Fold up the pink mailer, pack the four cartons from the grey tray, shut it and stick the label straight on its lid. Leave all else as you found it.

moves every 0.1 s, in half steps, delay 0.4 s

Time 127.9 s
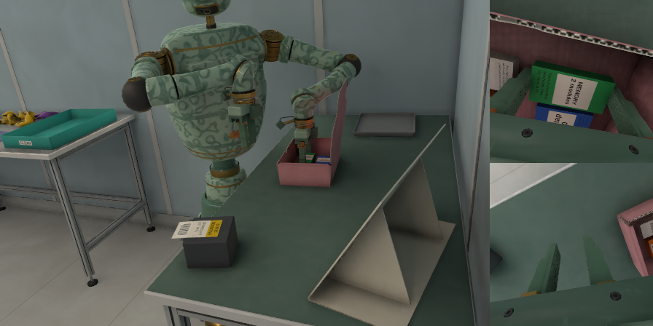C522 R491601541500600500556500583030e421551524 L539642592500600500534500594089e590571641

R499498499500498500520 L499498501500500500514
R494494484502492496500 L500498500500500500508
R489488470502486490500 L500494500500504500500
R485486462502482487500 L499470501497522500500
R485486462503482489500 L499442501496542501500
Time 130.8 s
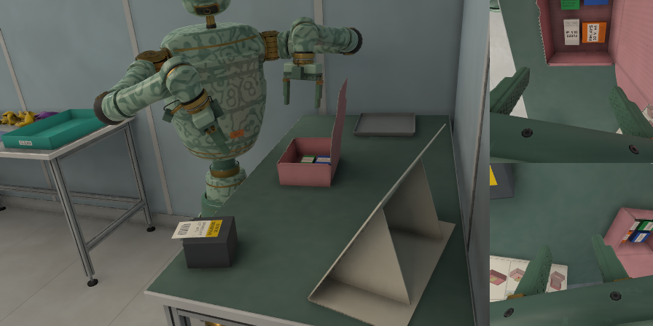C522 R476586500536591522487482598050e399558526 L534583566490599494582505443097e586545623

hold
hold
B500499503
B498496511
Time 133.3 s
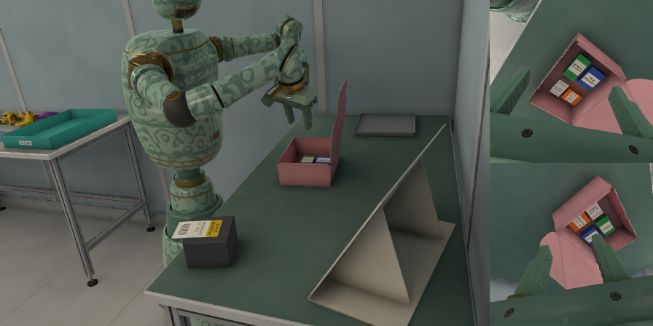C522 R529586528514591539428482567050e453558500 L532583616496599489600505509097e536545694

R519498497503490494500 L545498508500500500460
R537496493508478490500 L593498516500500500460
R547496495510474488500 L615500520500500500462
R547496495509474486500 L615500517500502500500
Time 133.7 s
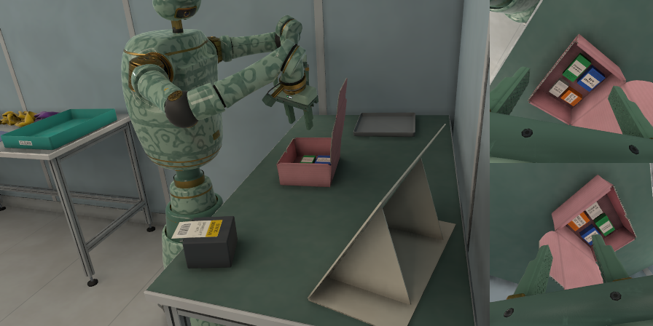C522 R529586528514591539428482567050e453558499 L532583617496599489599505509097e535545694

R544496492509474486500 L610498505497514500500
R544496495509476486500 L607496492496528501500
R545508502509478486500 L597496476493542501500
R542518510508480488500 L582502466491550502500
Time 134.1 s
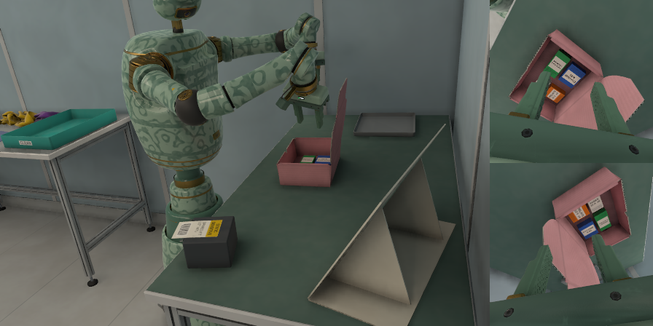C522 R537586527514587547418484554050e459559503 L551583619495599489599506509051e535546694

R527532521503486492500 L554534464493542501500
R513540529 L530564470497530500500
R506540527 L509564481499516499500
R505532523 L499544490
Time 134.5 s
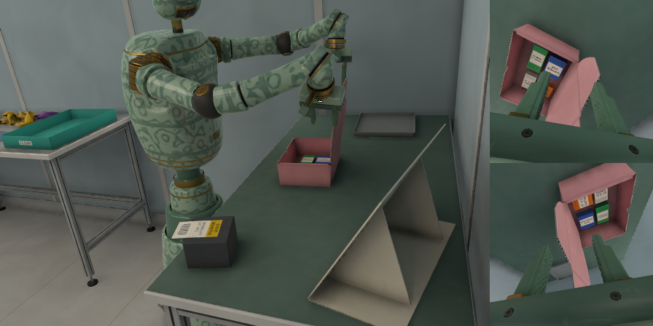C522 R546587526513582555408489538050e470558511 L573583616489599487598509485051e536548682

R503526521 L496534496
R502524520 L494532497
R501514513 L494520497
hold
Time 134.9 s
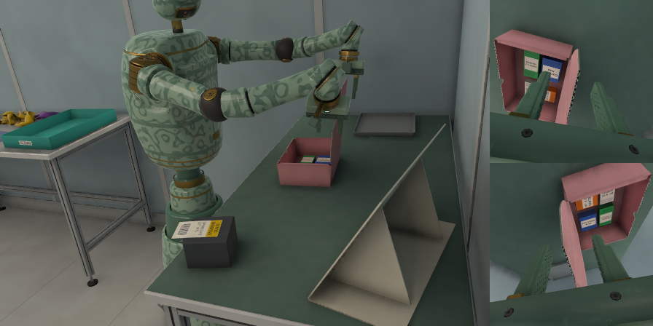C522 R550595531512582556406491534050e473562516 L578594611485598487594510466051e535552667

hold
hold
L500498500
hold
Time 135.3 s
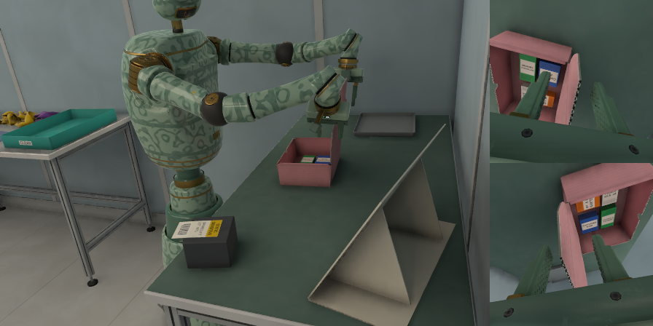C522 R550599535513582556406491534050e473565517 L578599610486598487594509466051e534556668

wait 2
R500498500500500500460 L499498501500500500460
R500498500500500500460 L499498501500500500460
R499498501500500500460 L499498501500500500461
R499498501500500500486
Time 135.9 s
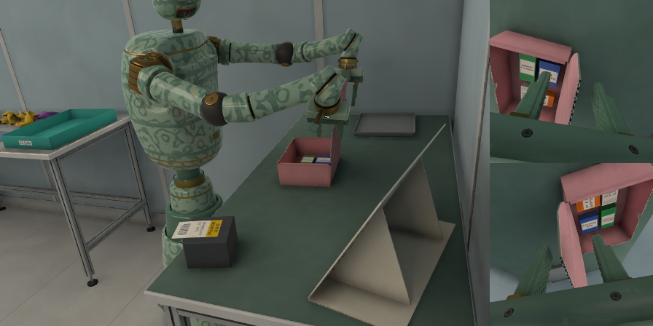C522 R550599535513582556406491534050e473565517 L578599610486598487594509466051e534556668

hold
hold
hold
hold
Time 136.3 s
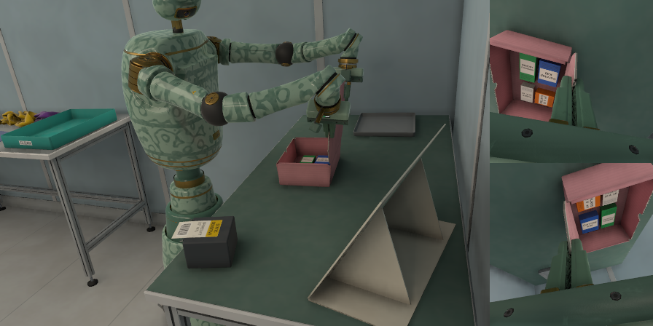C522 R550599535513582556406491534002e473565517 L578599610486598487594509466002e534556668

R493500504499510499500 L491498502499488496500
R480500510496530493500 L478498506499468490500e503524551
R468500516495546488500 L469500507498454489500
R464502520496550487500 L463500507496450487500
R465504521498550489500 L462502505496448490500
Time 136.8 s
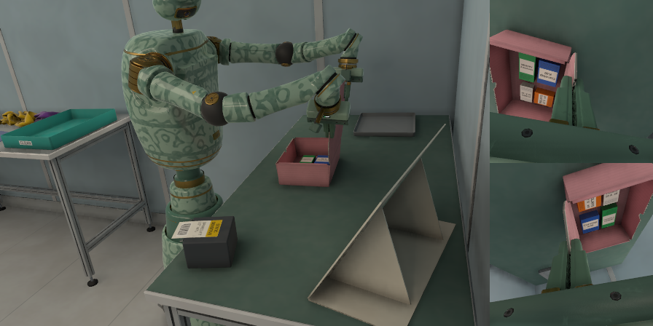C522 R551599535513582556407491535002e473565517 L578599610486598487594509467002e534556668

R469504523499552490500 L463504504495446491500
R471504524502552490500 L465504500495446494500
R475506526503552492500 L468504497493446495500
R479506527503550492500 L471506494493446495500
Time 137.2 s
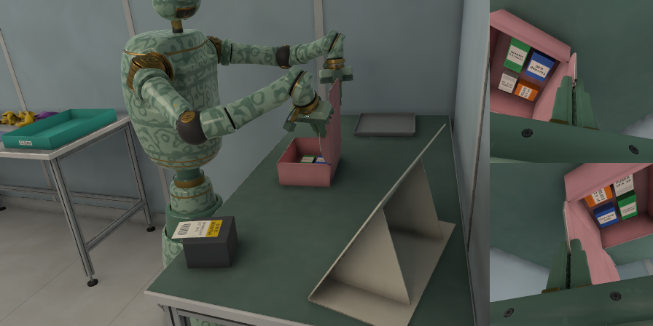C522 R545599537538582543424502564002e457573506 L571599612502598482600498500002e535561681

R482506527503550492500 L471506492493448495500
R485506528505550490500 L472506490492448497500
R486508529505550490500e512536525 L472508490490448495500
R489508529506550489500 L472508487490448495500
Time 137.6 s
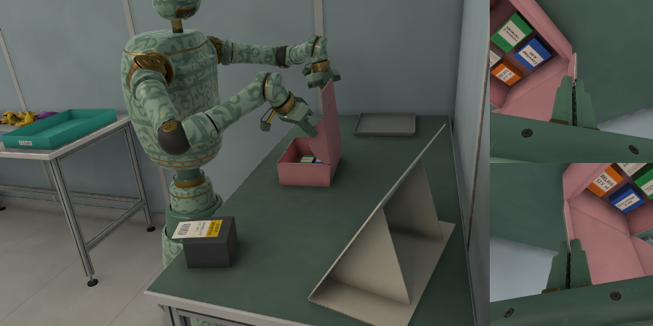C522 R539600542559578522456508589002e445577501 L565600612516597481591493540002e534562690

R492508529506550486500 L474508486487448495500
R494508529506548486500 L478508485487450495500
R496506528509548486500 L480508483487450495500e501504475
R492512527504538478500 L476516489485460487500
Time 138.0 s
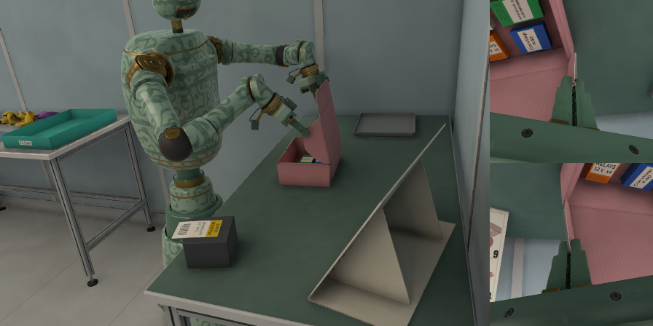C522 R536601547569572499495507600002e444582504 L559601610529594482568493573002e534561691

R479526522493520463500 L469530501483480469500
R467536517487504453500e438526489 L463542510484496455500
R464542514482496451500e436514480 L464548511485502451500
R470546511481496452500e445514488 L468552510485502451500
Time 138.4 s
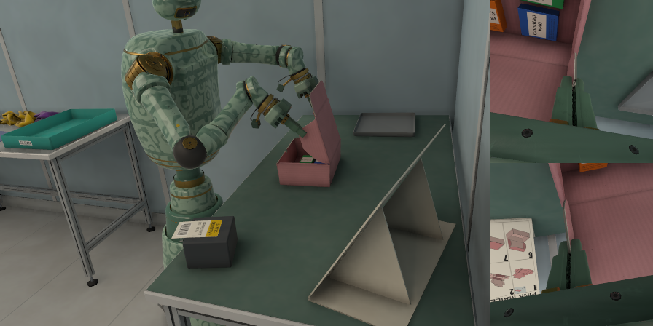C522 R535603552572565475533501594002e450593515 L554603607540591486535499594002e534561687

R474550510480494451500e456516499 L474554510487504450500
R478542509483494461500e470512503 L480546508492506459500
R487522506491496481500 L487526504497504479500
hold
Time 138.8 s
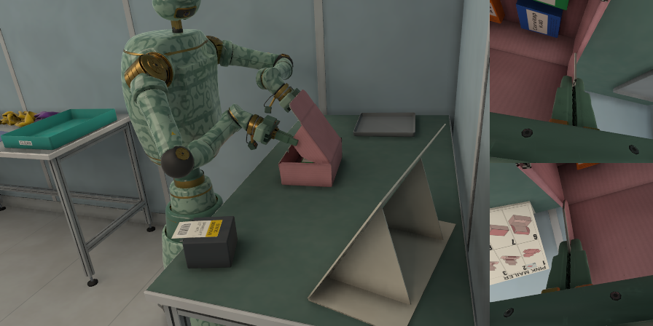C522 R528611555588533465537498593002e440599516 L547611609568570476531502595002e531571691

hold
hold
L499504499503500500540
L499504499503500500540
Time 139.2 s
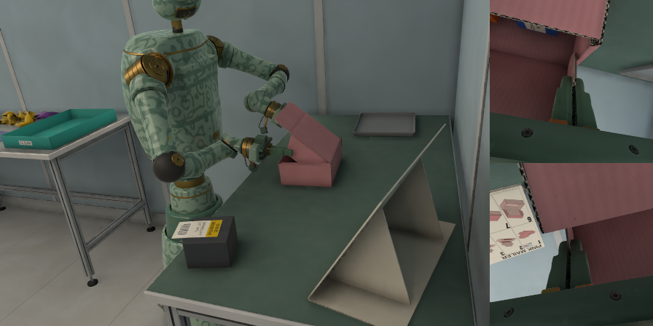C522 R525618556593508465535500594002e433602516 L544618610582549470534501594002e527581693

R500498506499496501500 L499504499503502500540
L501500501501502499538
hold
R500500500
L490496504
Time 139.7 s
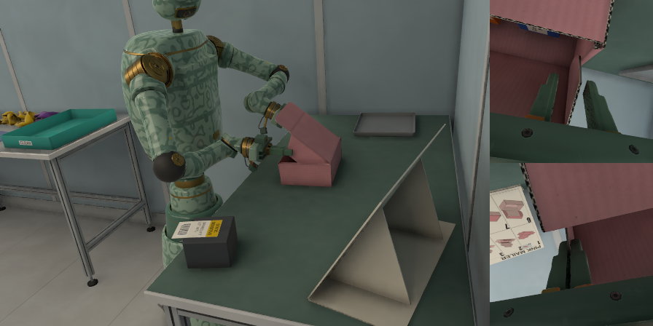C522 R525618556593509466534500594002e433602516 L544618610582550471534501594042e527581693

L467490511
L451486518e486526505
L445484520e483530502
L460480528510504505500e491508514
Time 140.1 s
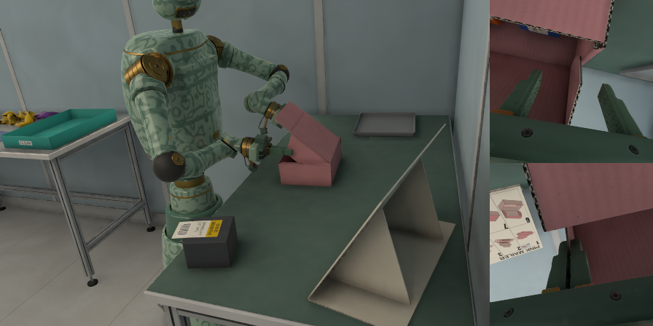C522 R525618556594509466534501594002e433602516 L544618610582550470534500594070e527581693

L491476546528516515500e514458542
L516472559543526523500e527414562
R500500500501500499500 L525470561547530528500
L528464545545534526500
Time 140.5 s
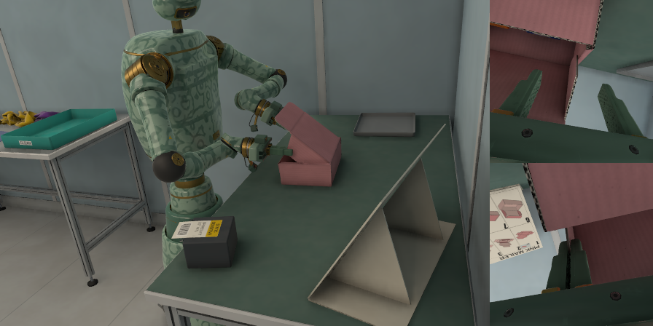C522 R525618556594509466534501594002e433602516 L534615614581551470535500594070e524586694

L529460523541538525500
R500498500 L532454503539542524500
L533452492536546521500
L533450486533546521500
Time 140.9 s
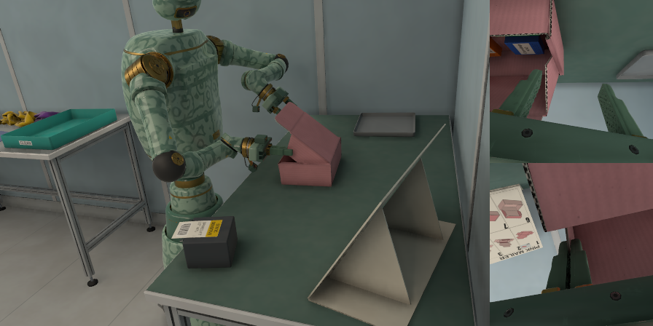C522 R525618556594509466534501594002e433602516 L537609626566571474554480582070e528572705

L533450486533546521500
L532452482533548521500
L527456476533548521500
L516464455529550520500
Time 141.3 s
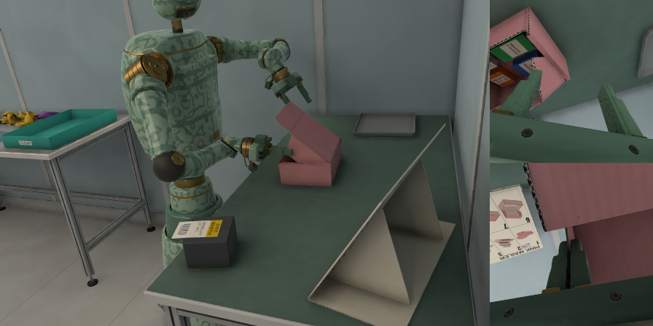C522 R525618556594509466534501594002e433602516 L544600626545587479580471553070e530556709

L495482423523552517500
L479496397519554515500
L471502385515552513500e505504371
L469506382512542510500e492512369
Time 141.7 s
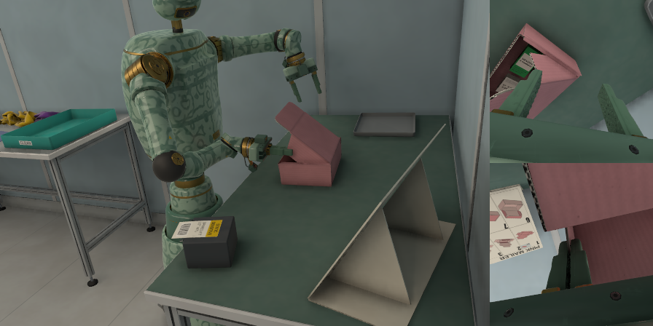C522 R525618556594509466534501594002e433602516 L550590621525596489596477514070e534546701

L464514384505524506500
L460518409501510501500
L461522460
L465526500497500494500
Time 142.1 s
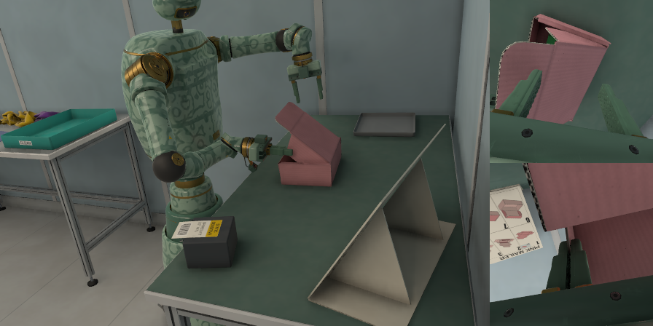C522 R525618556594509466534501594002e433602516 L546589599510599496596489474070e536544677

L470534514495500488500
L477538510494500487500
L484544506495500486500
L494550503495500486500
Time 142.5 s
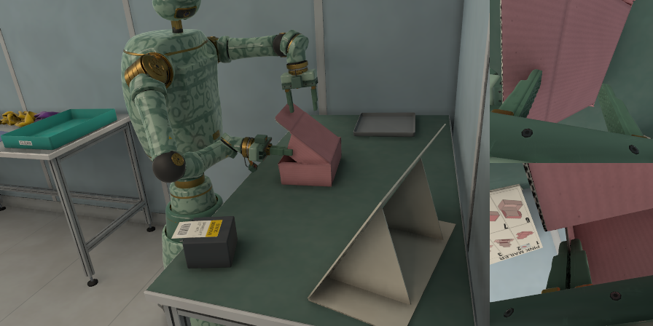C522 R525618556594509466534501594002e433602516 L537593584508600498594492466070e533546658

L507550499495500486500
L511542498496500490500
L507526499
L504512502499500496500
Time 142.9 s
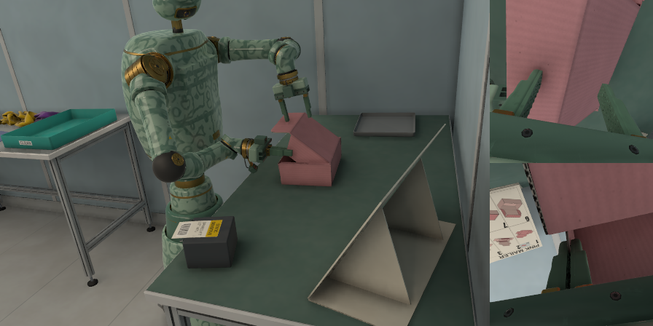C522 R525618556594507466534501594002e433602516 L534601586518598494592481467069e533550661

L501508501
hold
hold
hold
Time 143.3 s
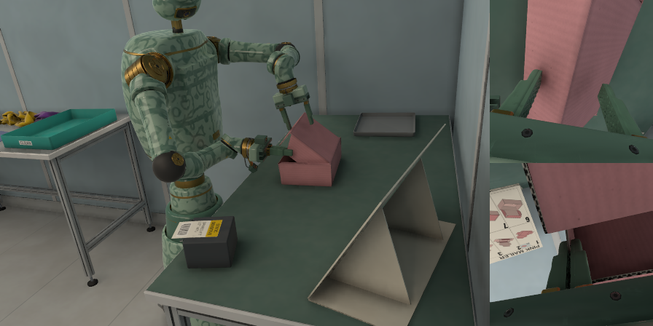C522 R525618556594508466534501594002e433602516 L535606585523597491591475467070e533555662

R499498501501500501518 L497494508
R490498501503500503500 L492484512
R449494498509500522500 L495486510
R414488486515500543500e446478465 L500494506
R434488452519498553500e453444440
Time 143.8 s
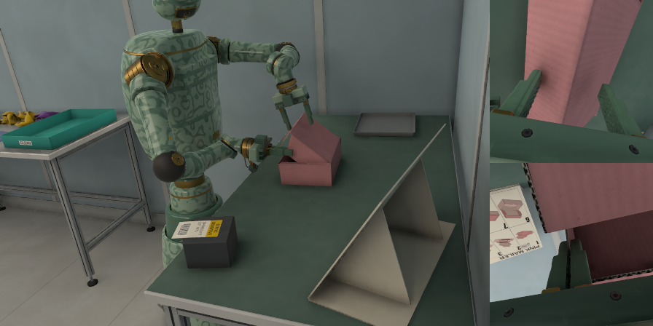C522 R525618556594508466534501594002e433602516 L535606585524597491591475467070e533555662

R480494421523496555500e475412425
R532502428529494555500e513410437
R566506451533492554500e549426461
R584506464536490554500
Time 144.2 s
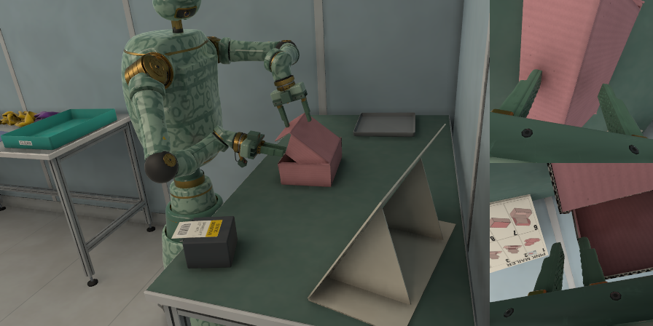C522 R515616555591525467534500594020e427600512 L534604587524597491591474467070e534553663

R586506467536490554500
R586504467536490554500
R586502467536490554500
R578502472533490548500
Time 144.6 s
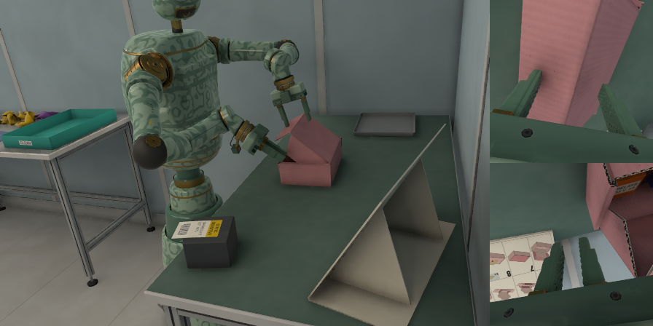C522 R519616541575563481530493595020e429583500 L533604587524597491591474467070e534553663

R569502475531492542500
R563506486525492537500
R561512517523494528500
R559518544520496522500
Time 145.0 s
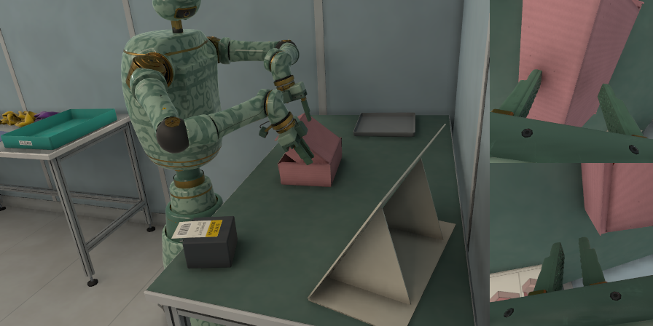C522 R538617534545589506529479593020e448574501 L534604587524597491591474467070e534553663

R552524577515498513500
R545532608511500503500
R533550616506500497500
R523566609504500496500
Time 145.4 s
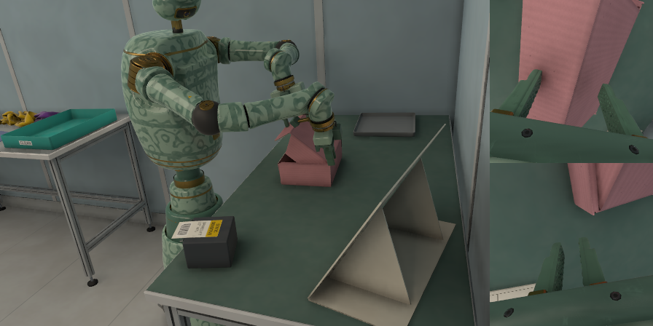C522 R552619532519594529530467589020e470569515 L534604587524597491591474467070e534553663

R508552574
R491524532500502500500 L503502500
R481508509 L501514499498500491500
R480504505 L501528499494500478500
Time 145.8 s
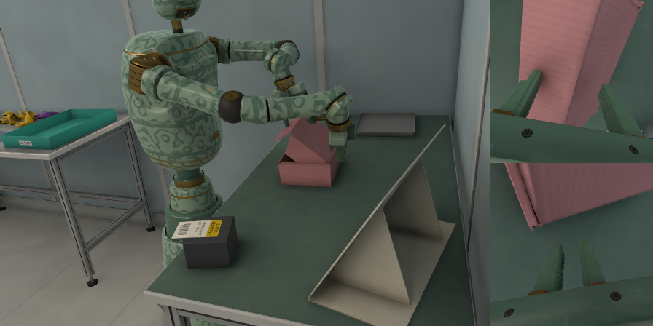C522 R563625552513591539530459586020e483570533 L534604587524597491591474467070e534553663

R487502504 L504536499493500477500
L510536499494500481500
R496502501 L511534498499500496500
L511532498504500513500
